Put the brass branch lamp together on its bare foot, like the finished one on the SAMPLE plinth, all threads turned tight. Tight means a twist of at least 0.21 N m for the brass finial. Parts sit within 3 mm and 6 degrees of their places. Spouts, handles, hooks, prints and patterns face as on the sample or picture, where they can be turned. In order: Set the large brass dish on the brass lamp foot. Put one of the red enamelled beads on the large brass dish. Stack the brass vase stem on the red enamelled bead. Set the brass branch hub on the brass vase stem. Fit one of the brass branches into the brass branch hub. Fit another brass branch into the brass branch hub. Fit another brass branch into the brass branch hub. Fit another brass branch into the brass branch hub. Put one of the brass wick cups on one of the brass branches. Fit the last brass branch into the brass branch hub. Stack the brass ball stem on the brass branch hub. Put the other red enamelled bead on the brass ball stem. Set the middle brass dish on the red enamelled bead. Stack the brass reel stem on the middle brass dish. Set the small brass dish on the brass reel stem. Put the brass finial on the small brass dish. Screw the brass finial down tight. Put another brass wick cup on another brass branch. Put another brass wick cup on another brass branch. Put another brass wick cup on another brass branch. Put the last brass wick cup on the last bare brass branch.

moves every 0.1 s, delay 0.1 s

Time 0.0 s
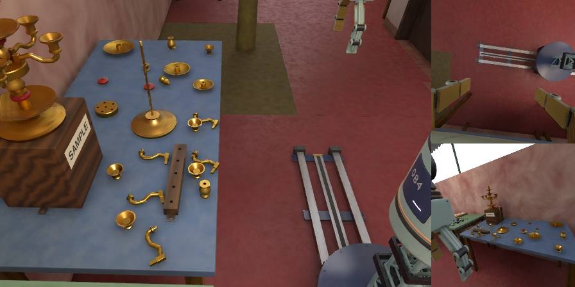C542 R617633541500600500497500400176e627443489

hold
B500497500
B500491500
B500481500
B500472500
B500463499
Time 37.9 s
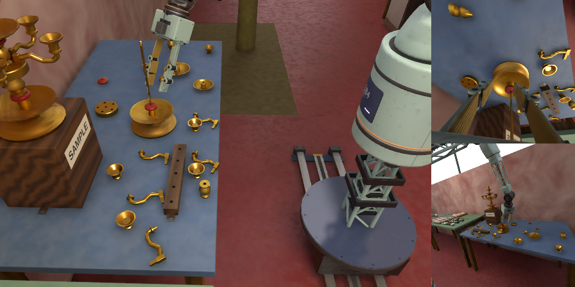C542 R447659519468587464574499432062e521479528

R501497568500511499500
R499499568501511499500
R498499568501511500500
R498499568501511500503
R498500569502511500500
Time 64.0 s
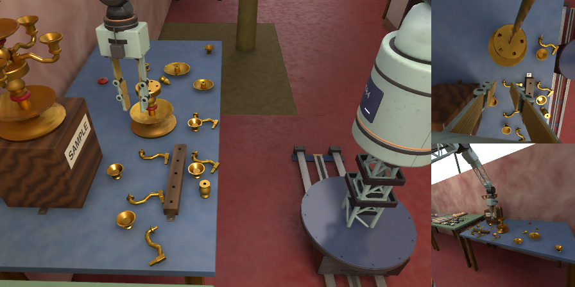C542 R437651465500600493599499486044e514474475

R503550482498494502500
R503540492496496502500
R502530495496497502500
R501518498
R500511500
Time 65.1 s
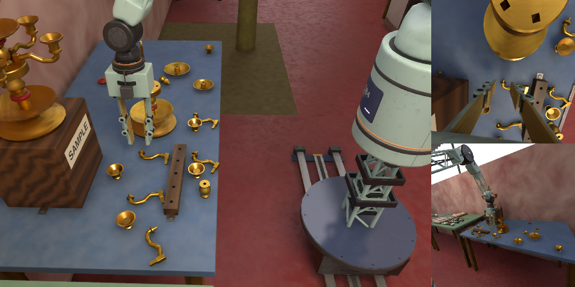C542 R438675458498600490600501495044e504492469

R500518499
R500522499500499500500
R499520499
R499516499
R500509499
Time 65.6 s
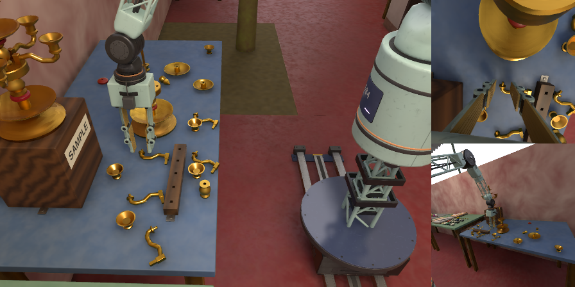C542 R438684457499600490600501496044e501500468

R501506499
R500503500
hold
hold
R501500500
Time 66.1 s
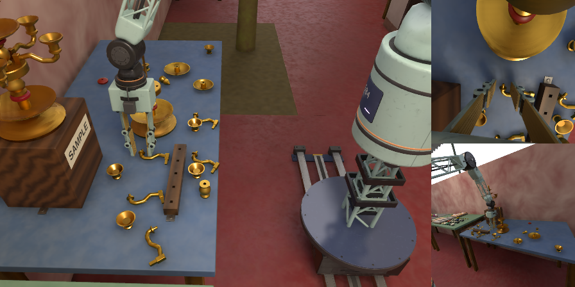C542 R438687457499600490600501496044e500502468

hold
hold
R500500500500500500460
R500500500500500500460
R500500500500500500460
R500500500500500500460
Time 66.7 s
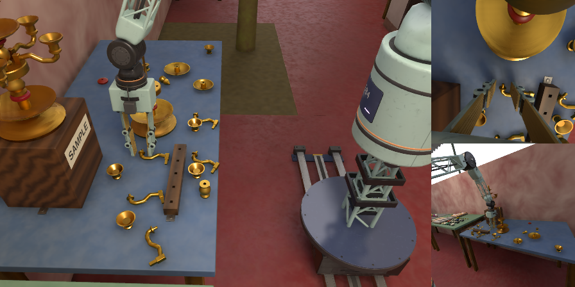C542 R438687457498600490600501496043e500502468

R500500500500500500469
hold
hold
hold
R500494500
R500487500
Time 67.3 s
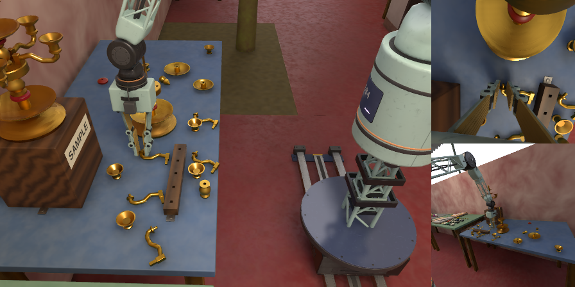C542 R438687457498600490600501496020e500502468

R502480501500504499500
R504476503501510498500
R509472505503518496500
R515470507505524494500
R521470509505529493500
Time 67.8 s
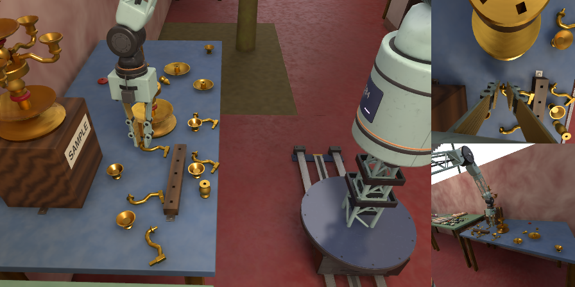C542 R440677458499600492598500480020e504492468

R528471511505532492500
R532474513505533491500
R534475514505533490500
R534475515505533490500
R534476515504533489500
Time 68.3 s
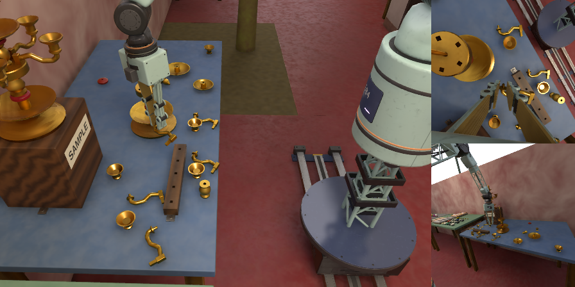C542 R455661465508600499569494428020e512478469

R533478516504533488500
R531480517503533487500
R530481517501533486500
R529482518500532485500
R526484518498531484500
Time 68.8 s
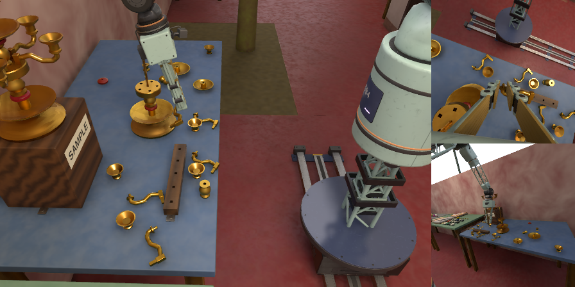C542 R473649473525597494511491401020e517469477

R524485519497531483500
R521486520495531483500
R519488520493530482500
R516490520490529482500
R513491520488528483500
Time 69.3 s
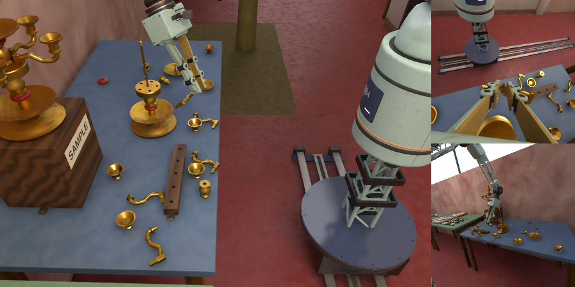C542 R486641484542585469451492413020e517472498

R511491520485528484500
R508492520483528484500
R506493520481528485500
R504494519480527487500
R503494519479527490500
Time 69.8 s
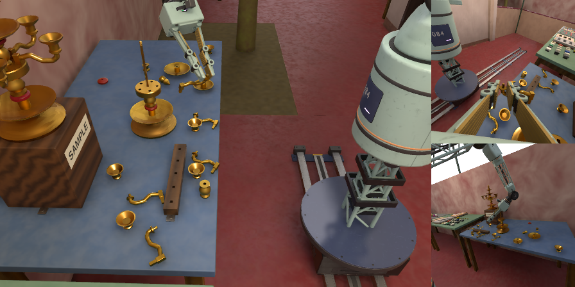C542 R491636494537559428413495452020e518486531

R500495519479526491500
R496498516482521494500
R492500511486515497500
R493501505492509498500
R494502502497504499500
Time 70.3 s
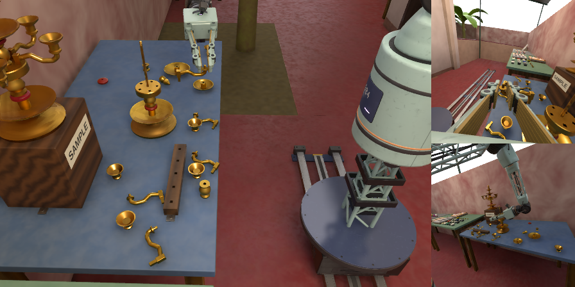C542 R490634503508527404400499492020e524503558

R496501500499501500500
hold
hold
R494501500
R487501500
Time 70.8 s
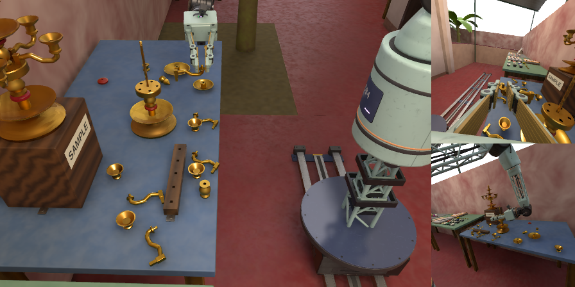C542 R489635503504524403400500496020e524506559

R479502499500500501500
R474502498
R474502499
R477502499
R483503499500502500500
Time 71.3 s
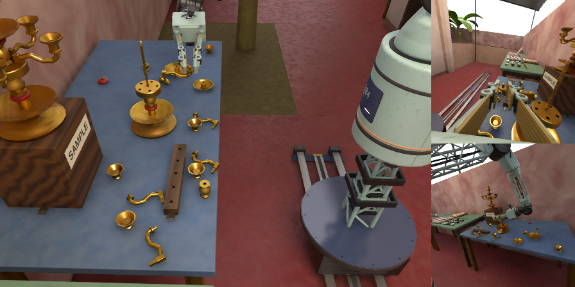C542 R477636503506524403400500494020e519511556

R489504499501502500500
R494505500
R497506501
R499508501
R499509500
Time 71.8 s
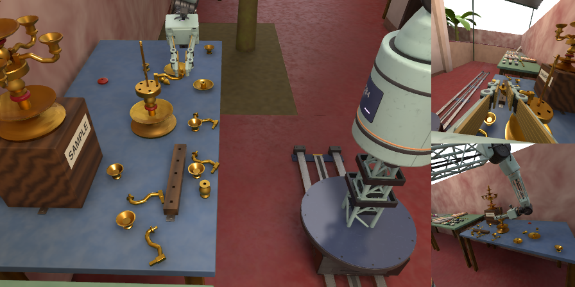C542 R472638503504525403400500496020e517514555

R499509500
R500509500
R500508500
R500506500
R500503500
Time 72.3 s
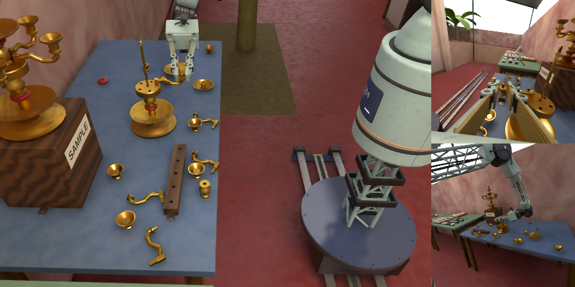C542 R471643503504525403400500496020e516518555

hold
hold
R500499500500500500517
hold
R500500500
